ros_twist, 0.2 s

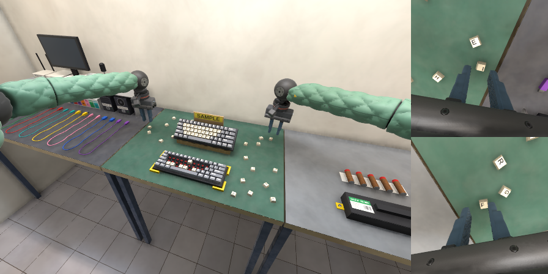R 906 -194 66, -1 0 -100, 35 94 0, 28. L 913 455 65, 0 0 -100, 7 100 0, 28. Camera 152 16 564, 79 13 -60, 16 -99 0

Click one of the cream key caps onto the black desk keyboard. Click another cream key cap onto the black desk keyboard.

right_twist: {linear: {x: 0.053, y: 0.000, z: -0.065}, angular: {x: 0.00, y: 0.01, z: -0.11}}
right_gripper: {position: 0.028}
left_twist: {linear: {x: 0.039, y: 0.019, z: -0.061}, angular: {x: 0.00, y: 0.00, z: -0.03}}
left_gripper: {position: 0.028}
